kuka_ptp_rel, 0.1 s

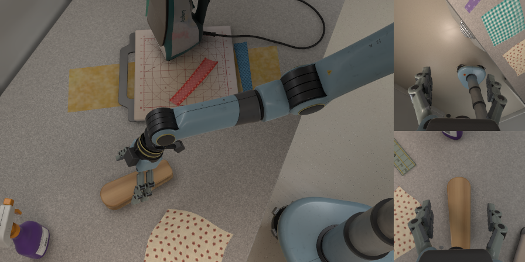R joints 40 11 50 17 -60 -16, 688 -334 78, 50 7 -86, 12 -99 -1, 104. L joints 52 0 60 0 -112 0, 614 241 222, 0 0 -100, 0 -100 0, 104. Torso joints 646. Camera 632 27 1054, -15 -40 -91, -93 36 -1

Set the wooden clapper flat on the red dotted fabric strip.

R: PTP_REL {A1 0.20, A2 -0.14, A3 -1.81, A4 0.12, A5 1.55, A6 -0.49}
L: PTP_REL {A1 0.04, A2 -0.01, A3 -0.10, A4 -0.01, A5 0.05, A6 0.00}
